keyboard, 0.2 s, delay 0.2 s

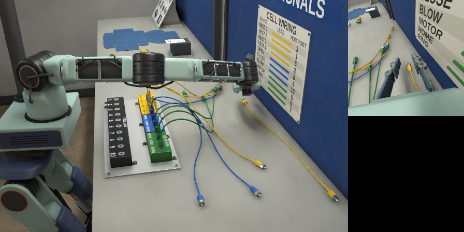R 256 618 1442, 11 55 83, 99 -11 -6, 40. Base. Camera 687, -1 45 89, 100 3 0

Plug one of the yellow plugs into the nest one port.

> d1 r1 s1
